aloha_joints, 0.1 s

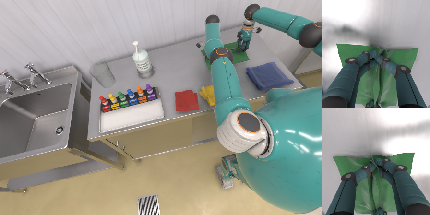R joints 91 19 -66 29 82 -88 -151, 625 -108 917, -1 0 -100, -100 4 1, 0, tips 0 -9 145, 12 3 146, -12 2 146. L joints 95 11 -71 12 -93 86 17, 632 98 917, 0 0 -100, 100 -3 0, 0, tips 0 8 145, 12 -4 146, -12 -3 146. Torso joints 484. Base. Camera -119 417 1665, 53 6 -85, -18 -97 -18
[1.663, 0.197, -1.239, 0.202, -1.620, 1.504, 0.296, 0.00, 0.000, 0.008, 0.145, 0.012, -0.004, 0.146, -0.012, -0.003, 0.146, 1.595, 0.337, -1.157, 0.501, 1.430, -1.541, -2.635, 0.00, 0.000, -0.009, 0.145, 0.012, 0.003, 0.146, -0.012, 0.002, 0.146, 0.484, 0.000, 0.000, 0.000]

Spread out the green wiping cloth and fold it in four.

[1.656, 0.200, -1.240, 0.209, -1.622, 1.500, 0.299, 0.00, 0.000, -0.017, 0.130, 0.012, 0.016, 0.135, -0.012, 0.015, 0.135, 1.593, 0.328, -1.159, 0.479, 1.427, -1.537, -2.648, 0.00, 0.000, 0.016, 0.131, 0.012, -0.015, 0.136, -0.012, -0.017, 0.135, 0.483, 0.000, 0.000, 0.000]
